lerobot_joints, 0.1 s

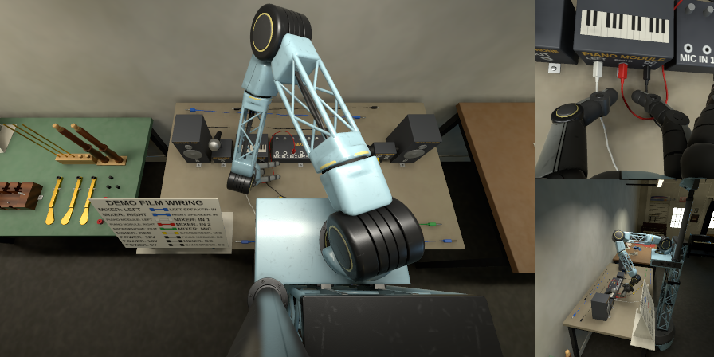R joints -18 78 29 129 45 -68 73, 440 281 76, 52 -7 -85, 0 -100 8, 20, tips 0 -23 176, 30 125 157, 0 21 178, -30 125 157. Torso joints 788. Base. Head 0 69. Camera -4 204 1113, 36 0 -93, 0 -100 0
{"j1.pos": -17.9, "j2.pos": 78.1, "j3.pos": 29.5, "j4.pos": 128.6, "j5.pos": 44.6, "j6.pos": -68.2, "j7.pos": 72.5, "grip.pos": 13, "thumb_x.pos": 0.0, "thumb_y.pos": -22.9, "thumb_z.pos": 175.9, "index_x.pos": 30.3, "index_y.pos": 124.8, "index_z.pos": 156.9, "middle_x.pos": 0.0, "middle_y.pos": 20.9, "middle_z.pos": 178.3, "ring_x.pos": -30.3, "ring_y.pos": 124.9, "ring_z.pos": 156.6, "t1.pos": 788.4, "forward.pos": 0.0, "left.pos": 0.0, "turn_left.pos": 0.0, "pan.pos": 0.0, "tilt.pos": 68.8}

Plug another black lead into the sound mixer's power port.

{"j1.pos": -16.4, "j2.pos": 74.9, "j3.pos": 30.0, "j4.pos": 132.2, "j5.pos": 45.1, "j6.pos": -68.2, "j7.pos": 72.6, "grip.pos": 13, "thumb_x.pos": 0.0, "thumb_y.pos": -23.5, "thumb_z.pos": 175.7, "index_x.pos": 30.3, "index_y.pos": 125.2, "index_z.pos": 157.0, "middle_x.pos": 0.0, "middle_y.pos": 20.8, "middle_z.pos": 178.4, "ring_x.pos": -30.3, "ring_y.pos": 125.9, "ring_z.pos": 156.4, "t1.pos": 788.5, "forward.pos": 0.0, "left.pos": 0.0, "turn_left.pos": 0.0, "pan.pos": 0.0, "tilt.pos": 68.6}
